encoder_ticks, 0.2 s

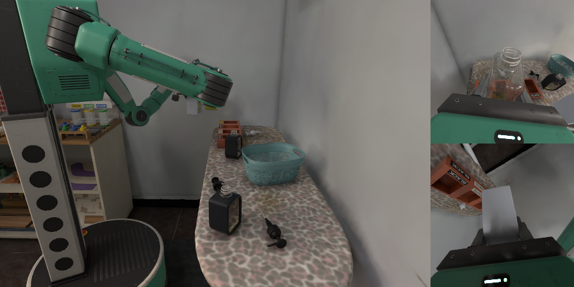R joints 67 18 -86 113 33 -66 55, 537 118 936, 51 50 -70, -70 71 -1, 56. L joints 26 -2 22 103 44 -86 131, 692 258 969, 70 -59 -40, -64 -77 0, 50. Torso joints 649. Base. Camera 129 -1063 1170, 37 86 -35, 92 -40 -1
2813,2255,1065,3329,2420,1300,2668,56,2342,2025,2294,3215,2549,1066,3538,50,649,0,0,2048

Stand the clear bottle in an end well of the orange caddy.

2813,2256,1065,3331,2419,1300,2669,50,2308,2007,2320,3214,2488,1153,3546,47,649,0,0,2048
